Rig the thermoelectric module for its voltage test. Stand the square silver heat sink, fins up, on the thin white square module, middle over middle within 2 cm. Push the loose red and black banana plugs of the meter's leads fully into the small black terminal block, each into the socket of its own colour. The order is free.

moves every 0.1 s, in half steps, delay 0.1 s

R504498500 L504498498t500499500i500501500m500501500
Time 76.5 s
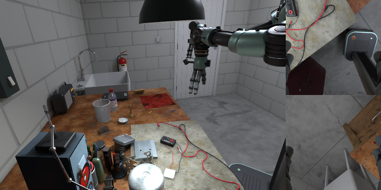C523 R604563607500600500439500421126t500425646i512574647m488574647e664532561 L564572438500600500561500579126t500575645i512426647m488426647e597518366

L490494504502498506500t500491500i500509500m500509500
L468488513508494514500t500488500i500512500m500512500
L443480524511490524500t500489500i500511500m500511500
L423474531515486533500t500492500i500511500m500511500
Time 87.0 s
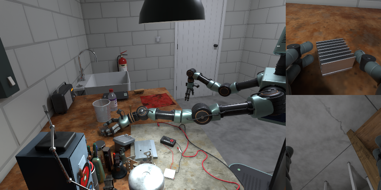C523 R604661607500600500439500421126t500425646i512574647m488574647e664629561 L438633448405529486485500599065t500542646i512460647m488460647e571611439

Lt500495500i500505500m500505500
Lt500495500i500505500m500505500
Lt500495500i500505500m500505500
Lt500495500i500505500m500505500
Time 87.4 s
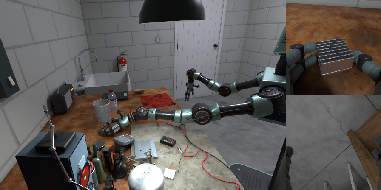C523 R604661607500600500439500421126t500425646i512574647m488574647e664629561 L438633448405529486485500599053t500536646i512466647m488466647e571611439

Lt500500499i500500499m500505500
Lt500499500i500501500m500501500
Lt500493498i500505499m500503499
Lt500487498i500508499m500507499
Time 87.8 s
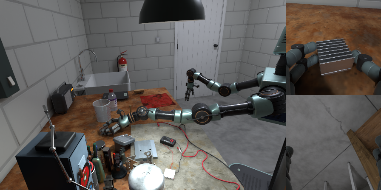C523 R604661607500600500439500421126t500425646i512574647m488574647e664629561 L438633448405529486485500599051t500536646i512466646m488468647e571611439

Lt500485497i500511498m500510498
hold
Lt500487497i500512498m500512498
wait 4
R502494500 L506492498
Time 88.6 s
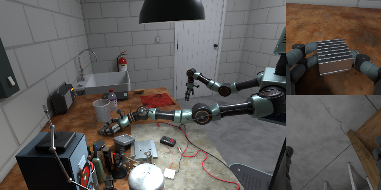C523 R604661607500600500439500421126t500425646i512574647m488574647e664629561 L438633448405529486485500599047t500533645i512468646m488469647e571611439

R502488500e498486502 L506484498e500490500
R502478500e500478502 L506474498e500480500
R504470498e500468500 L508466498e500470502
R504462498e500462500 L508460498e500462502
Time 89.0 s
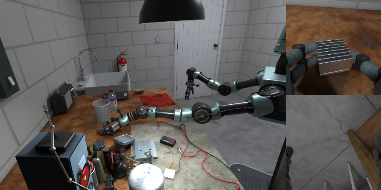C523 R604658607500600500439500421126t500425646i512574647m488574647e664627562 L438630448405529486485500599047t500533645i512468646m488469647e571609439

R504456500e498454502 L508452498e500458500
R502450500e498450502 L508446500e500458500
R502446500e498448502 L506442500e500456500
R504452498e498454502 L506448498e500458500
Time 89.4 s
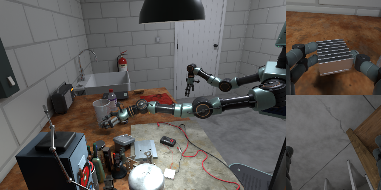C523 R604648607500600500439500421126t500425646i512574647m488574647e664619562 L438621448405529486485500599047t500533645i512468646m488469647e571601438

R504460498e500458502 L506456498e500458500
R504460500e500456502 L508458498e500460502
R502458500e498454502 L508456500e500456502
R502454500e498452502 L508452498e500454502
